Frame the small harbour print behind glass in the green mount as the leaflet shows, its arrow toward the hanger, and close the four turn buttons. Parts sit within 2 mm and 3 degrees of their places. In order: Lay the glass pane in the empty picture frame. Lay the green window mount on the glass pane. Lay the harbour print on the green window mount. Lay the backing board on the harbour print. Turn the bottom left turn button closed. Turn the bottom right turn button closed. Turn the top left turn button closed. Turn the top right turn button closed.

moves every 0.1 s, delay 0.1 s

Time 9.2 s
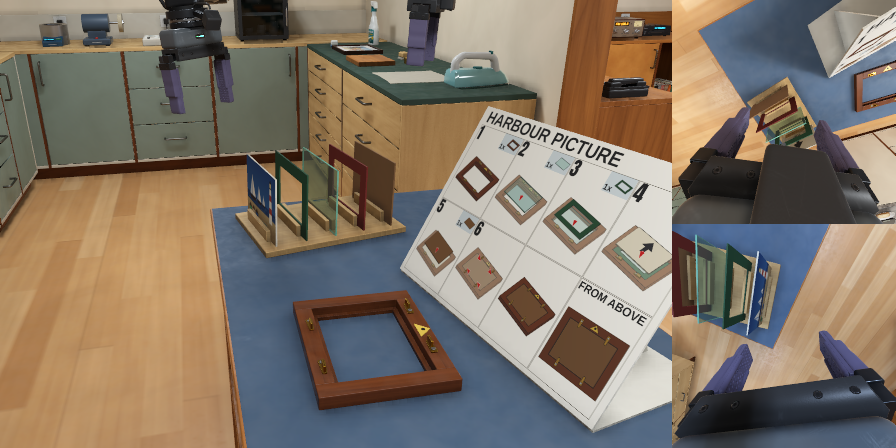C523 R440556512510599496434504425094e428506604 L535537519494600497469496405094e539499609

hold
B500501498
B499502492
B498504484
B497506476
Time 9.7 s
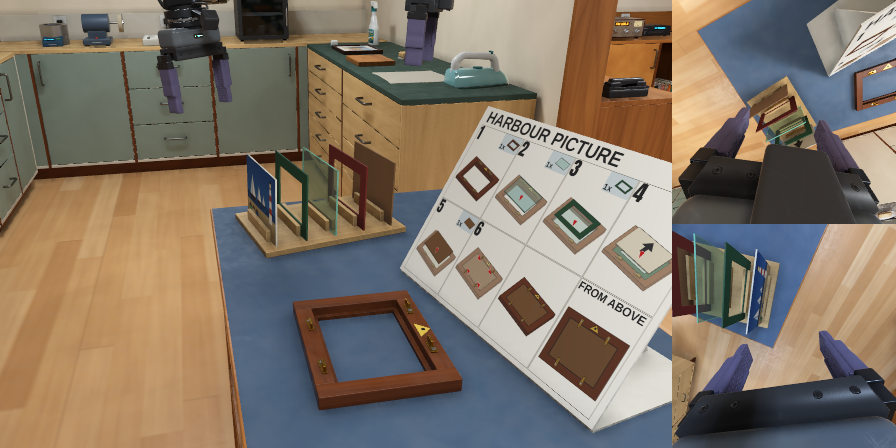C523 R439556513510599495432503426094e428506605 L534537519494600497467495406094e539499609

B496509469
B495511461
B494513454
B494514448
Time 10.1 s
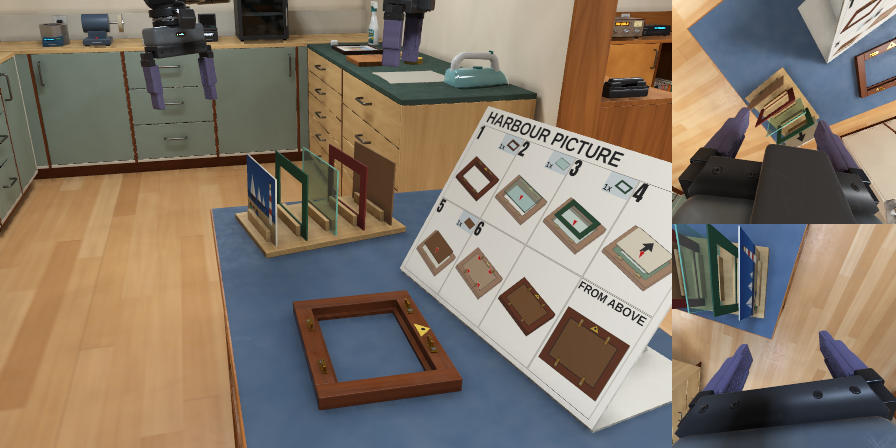C523 R429556521510599494425504434094e428506612 L524537516494600498457496410094e539499606

B494516443
B493517437
B492519432
B492520428
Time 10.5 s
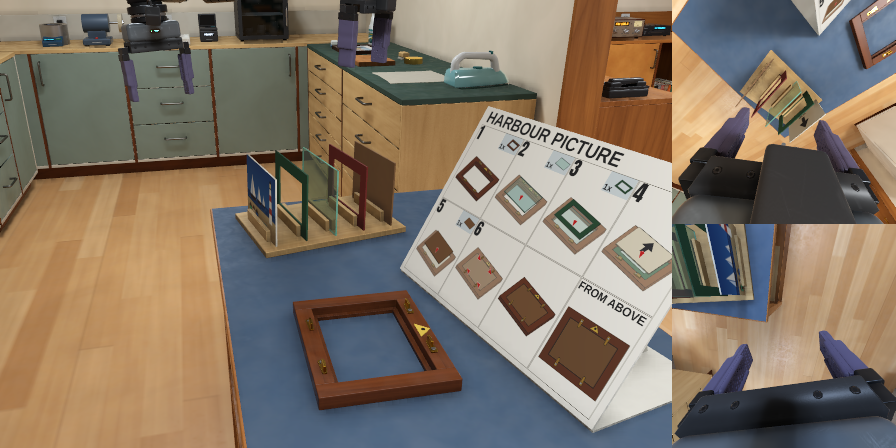C523 R415556537508599493414504449094e430506626 L507537514494600499441496419094e539499600

B492521425
B491522423
B491522421
B491522419
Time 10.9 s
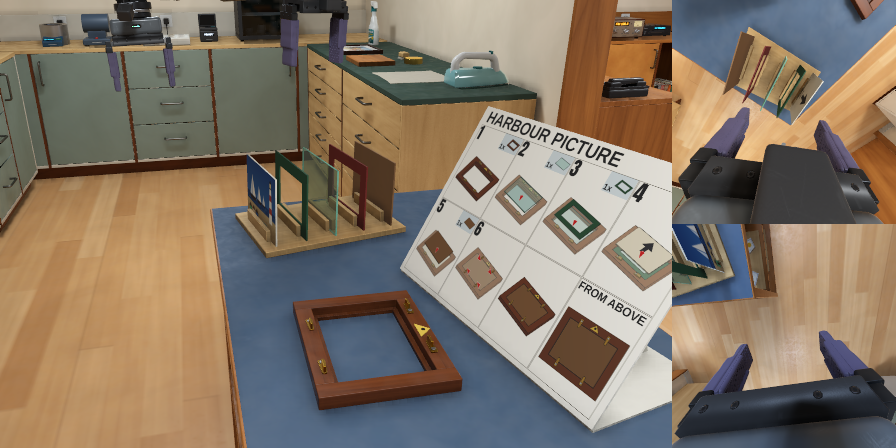C523 R401556560507599491405504471094e437506643 L486537517494600501424496435094e536499592

B491522419
B491523420
B491522421
B492521423
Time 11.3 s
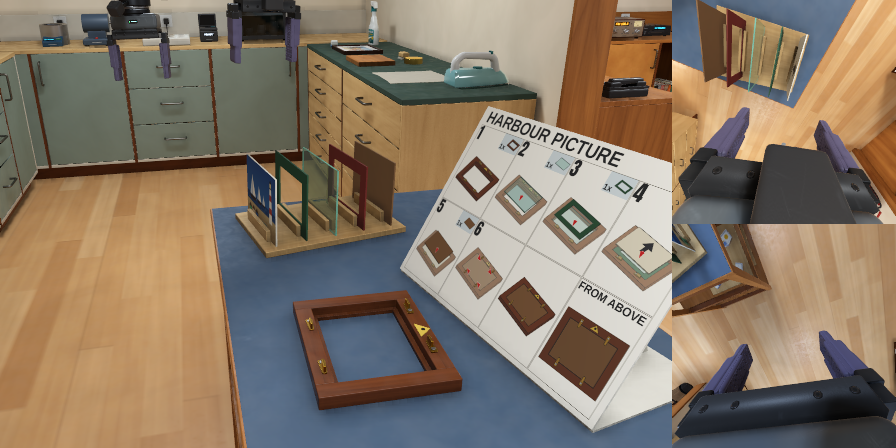C523 R393556588504599490400504495094e448506659 L464537525494600502410496456094e532499585

B492520426
B492520429
B492519434
B493517439
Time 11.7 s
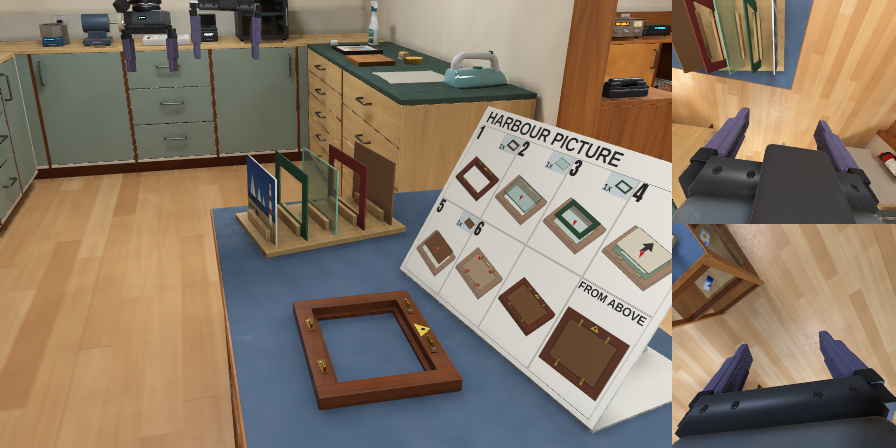C523 R391556614502599489402504518094e461506671 L446537536495600503403496477094e526499580

B494515444
B494514450
B495512456
B496510463
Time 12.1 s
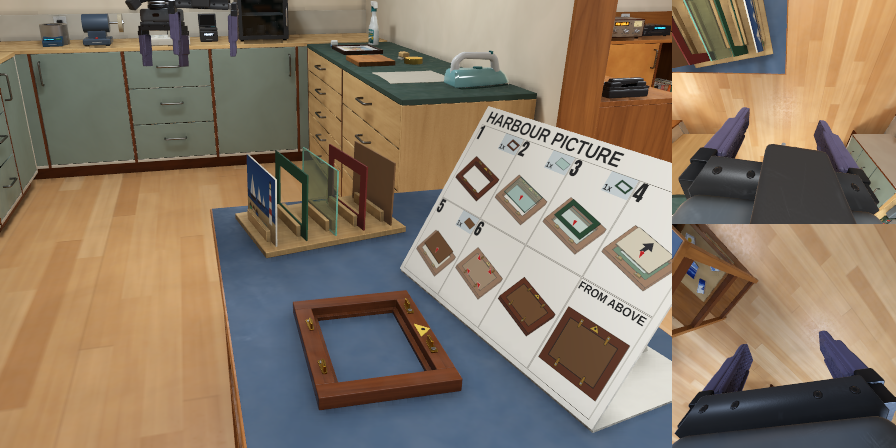C523 R394556633500599489406504534094e473506677 L435537547495600504400496494094e521499577

B496508471
B497506478
B498504486
B499502494
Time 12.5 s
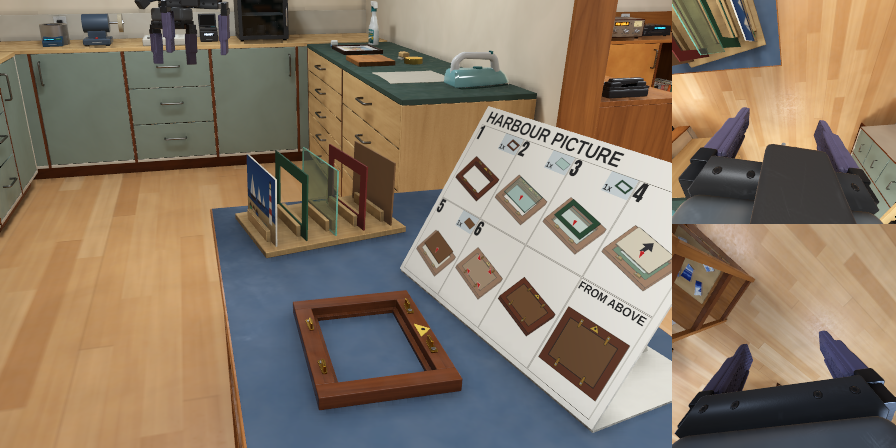C523 R396556641499599489409504542094e480506680 L431537553496600505400496502094e518499575

hold
hold
hold
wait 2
R500503500e500503500 L500503500e500503500
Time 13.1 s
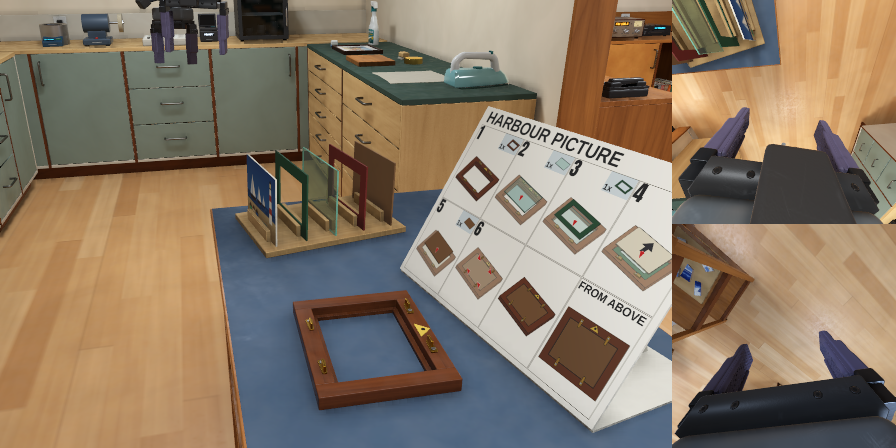C523 R396556643499599489410504542094e481506681 L430537554496600505400495503094e518499575

R500509500e500509500 L500509500e500509500
R500516500e500516500 L500517500e500516500
R500522500e500520499 L500522500e500520501
R500526500e501521499 L500525500e501521501
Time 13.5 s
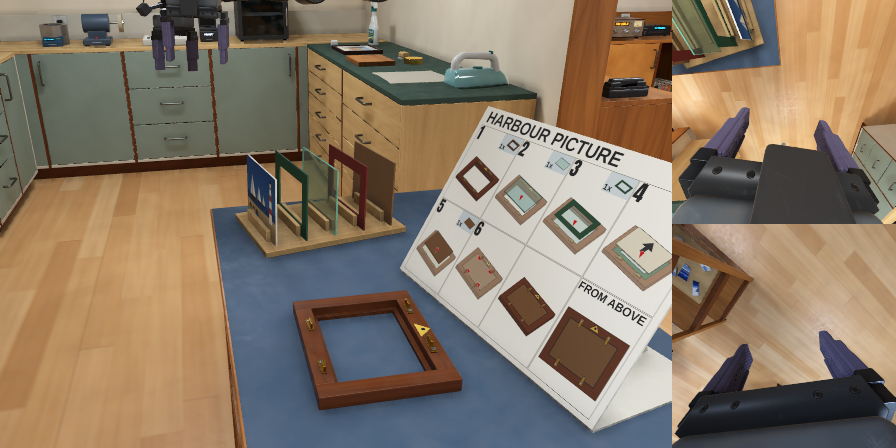C523 R396560643499599489410503542094e481510680 L430542554496600505400496503094e518503575

R500524500e501520499 L500524500e501521500
R500520500e500520500 L500520500e500520500
R500518500e500520501 L500518500e500520500
R500519500e500520500 L500519500e500520500
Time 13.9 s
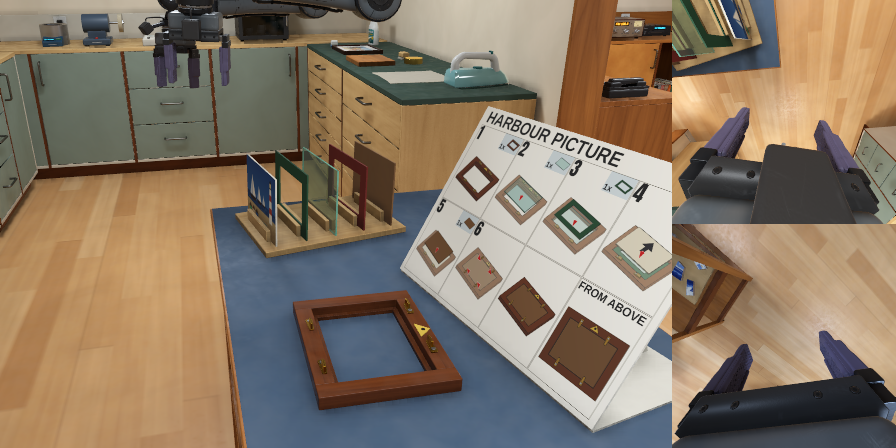C523 R396571643499599489410504542094e481519680 L430552554496600505400496503094e518512576

R500520500e500520500 L500520500e500520500
R500520500e500520500 L500520500e500520500
R500519500e500520500 L500519500e500520500
R500516500e500520501 L500516500e500520499
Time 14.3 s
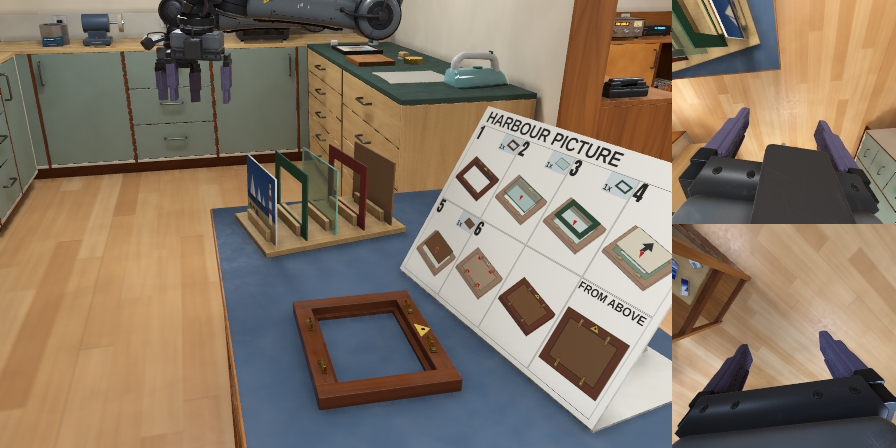C523 R396580642499599489410504542094e481528680 L430562553496600505400496503094e518521576

R500510500e499516502 L500510500e500515498
R500503500 L500503500
hold
hold
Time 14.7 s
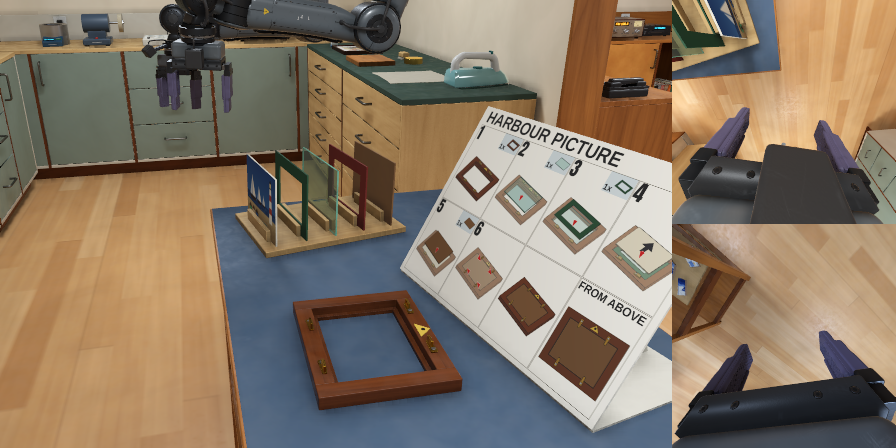C523 R396584643499599489410503542094e481534681 L430565554496600505400495503094e518527575

hold
hold
L511502495497497500460
L523504489494494499460
L534506485492493499460
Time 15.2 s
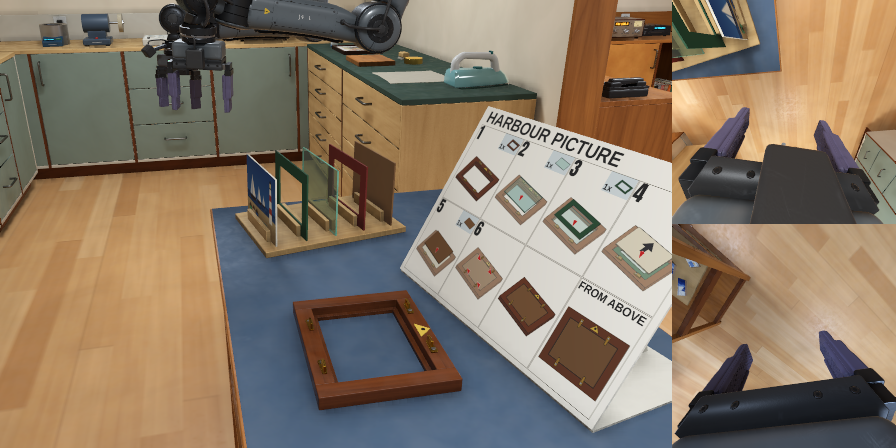C523 R396584643499599489410503542094e481534681 L432566553495600503400495501094e520528574

L540506482491491499460
L543507481490490498468
L543507481490490497500
L543507481490490497500
